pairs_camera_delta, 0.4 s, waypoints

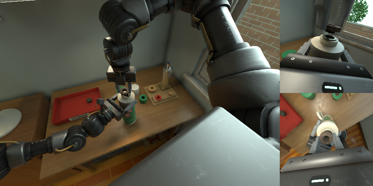R -71 -14 523, -1 65 76, 100 1 0, 40. L -58 21 577, 68 -57 47, 74 52 -44, 83. Base. Camera 660, 0 -65 -76

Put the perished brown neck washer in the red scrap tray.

R: position x=-100 y=-18 z=+49 rotation rx=+2.2 ry=+13.8 rz=+23.2 grip=-6 | L: position x=-1 y=+0 z=+1 rotation rx=-0.7 ry=-0.5 rz=+0.4 grip=+19 | base forward=+0 left=+0 turn_left=+0.0
